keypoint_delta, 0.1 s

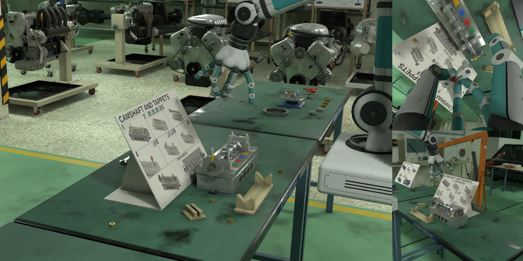R 89 359 1628, -26 96 14, -38 3 -93, 16, tips 0 -18 146, 89 -28 145, 9 12 146, -9 12 146, -100 -32 140. Base. Camera 674, 1 29 96, 100 -3 0

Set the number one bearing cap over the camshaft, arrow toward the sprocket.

R489543506516506476527505503t500526482m502481491r498480490l500500500
